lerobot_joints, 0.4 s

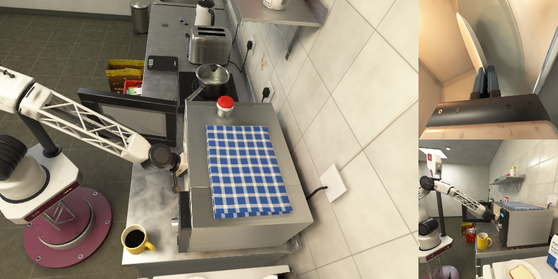R joints -34 -33 84 72 101 10 -17, 682 489 93, 61 61 -50, -35 -36 -86, 4. Camera 956 77 936, -32 53 -79, 76 63 11
{"j1.pos": -34.3, "j2.pos": -32.7, "j3.pos": 83.6, "j4.pos": 71.6, "j5.pos": 100.9, "j6.pos": 9.7, "j7.pos": -16.8, "grip.pos": 5}

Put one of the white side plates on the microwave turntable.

{"j1.pos": -34.6, "j2.pos": -32.0, "j3.pos": 87.4, "j4.pos": 66.7, "j5.pos": 102.3, "j6.pos": 9.6, "j7.pos": -17.9, "grip.pos": 0}
